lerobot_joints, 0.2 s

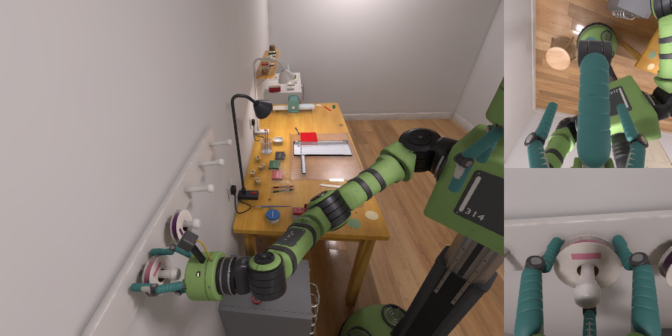R joints 68 16 -38 53 -30 -68 -142, 776 -369 1298, 70 -70 -12, -57 -66 48, 72. L joints 152 1 -106 63 152 -108 63, 348 -31 1489, 0 0 -100, 0 -100 0, 102. Torso joints 888. Camera 760 -10 1731, -46 -68 -57, -79 61 -8
{"right_j1.pos": 68.3, "right_j2.pos": 15.7, "right_j3.pos": -37.9, "right_j4.pos": 52.8, "right_j5.pos": -30.5, "right_j6.pos": -67.9, "right_j7.pos": -142.3, "right_grip.pos": 71, "left_j1.pos": 152.2, "left_j2.pos": 1.1, "left_j3.pos": -105.9, "left_j4.pos": 62.8, "left_j5.pos": 151.5, "left_j6.pos": -107.8, "left_j7.pos": 62.7, "left_grip.pos": 100, "t1.pos": 887.6}

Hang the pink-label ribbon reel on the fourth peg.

{"right_j1.pos": 68.3, "right_j2.pos": 15.7, "right_j3.pos": -37.9, "right_j4.pos": 52.7, "right_j5.pos": -30.5, "right_j6.pos": -67.8, "right_j7.pos": -142.2, "right_grip.pos": 85, "left_j1.pos": 152.1, "left_j2.pos": 1.1, "left_j3.pos": -105.9, "left_j4.pos": 62.7, "left_j5.pos": 151.5, "left_j6.pos": -107.8, "left_j7.pos": 62.7, "left_grip.pos": 100, "t1.pos": 887.6}
